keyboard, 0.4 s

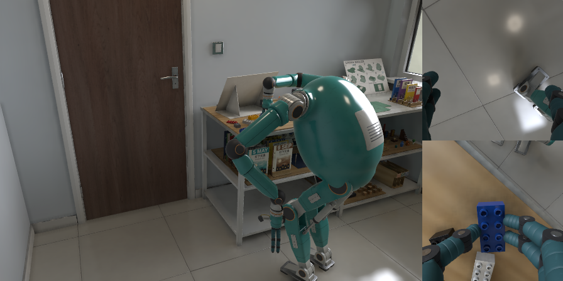R 331 652 1897, 0 100 0, -42 0 -91, 25, tips 0 -22 145, 12 20 146, -12 20 146. L 302 1045 1307, 0 100 1, 11 -1 99, 126, tips 0 75 145, 12 -74 147, -12 -74 147. Base. Camera 1480, 0 38 93, 100 0 0

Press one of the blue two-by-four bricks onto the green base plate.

R> d53 r23 w61 e21 x15 index 0 -1 0
